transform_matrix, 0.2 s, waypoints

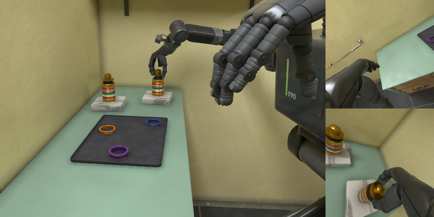R 422 -563 913, -1 0 -100, 61 -79 0, 44, tips 13 17 124, 24 77 125, 6 76 125, -10 41 57, -22 41 52. L 394 300 1093, 0 0 -100, -100 0 0, 96, tips 15 12 123, 21 -106 124, 4 -106 125, -13 -107 122, -28 -104 102. Base. Camera 562 578 1179, -13 -92 -36, -99 13 2
right matrix: 0.792 0.611 -0.006 0.422 0.611 -0.792 -0.001 -0.563 -0.005 -0.003 -1.000 0.913; gripper: 0.044; thumb: 0.013 0.017 0.124; index: 0.024 0.077 0.125; middle: 0.006 0.076 0.125; ring: -0.010 0.041 0.057; little: -0.022 0.041 0.052
left matrix: 0.001 -1.000 0.000 0.394 -1.000 -0.001 0.000 0.300 0.000 0.000 -1.000 1.093; gripper: 0.096; thumb: 0.015 0.012 0.123; index: 0.021 -0.106 0.124; middle: 0.004 -0.106 0.125; ring: -0.013 -0.107 0.122; little: -0.028 -0.104 0.102
base: 0.000 0.000 0.000

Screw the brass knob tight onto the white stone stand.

right matrix: 0.987 0.163 -0.004 0.423 0.163 -0.987 -0.006 -0.562 -0.005 0.005 -1.000 0.914; gripper: 0.029; thumb: 0.016 0.031 0.122; index: 0.023 0.068 0.124; middle: 0.006 0.070 0.124; little: -0.021 0.041 0.052
left matrix: 0.001 -1.000 -0.001 0.395 -1.000 -0.001 -0.001 0.300 0.001 0.001 -1.000 1.093
